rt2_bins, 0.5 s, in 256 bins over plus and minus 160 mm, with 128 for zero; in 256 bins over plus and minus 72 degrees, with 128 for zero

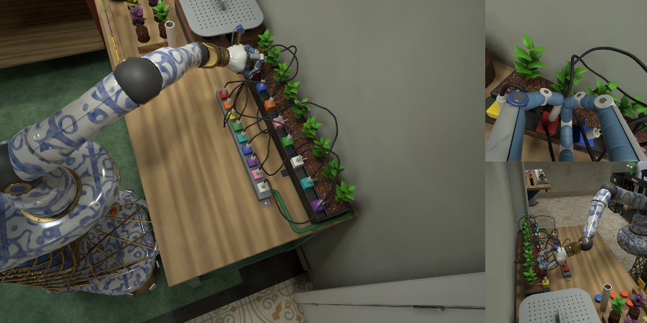R 781 249 128, 93 0 -37, -2 -100 -4, 1, tips 0 -13 133, 1 2 133, -8 5 132. Base. Camera 379 -404 929, 23 36 -90, 93 -35 9

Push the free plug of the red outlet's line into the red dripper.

0 116 128 128 128 128 128 241 128 133 123 122 124 120 134 125 121 128 128 128
